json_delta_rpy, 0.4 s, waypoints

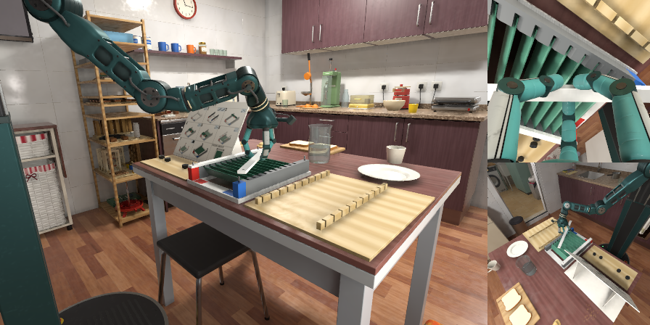R 532 -309 110, -2 4 -100, -100 -7 2, 23, tips 0 -16 149, 13 8 149, -24 14 153. Base. Camera -55 -935 322, 61 75 -26, 77 -64 -2

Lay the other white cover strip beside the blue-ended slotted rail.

{"arm": {"position": {"x": 38.7, "y": -34.8, "z": -8.0}, "rotation": {"roll": -0.6, "pitch": -0.1, "yaw": -27.5}, "grip": 0.06, "thumb": {"thumb_x": 0.0, "thumb_y": 5.0, "thumb_z": -2.2}, "index": {"index_x": -9.4, "index_y": -5.6, "index_z": -5.0}, "middle": {"middle_x": 21.0, "middle_y": -12.0, "middle_z": -10.0}}, "base": {"forward": -0.2, "left": 0.0, "turn_left": 0.0}}
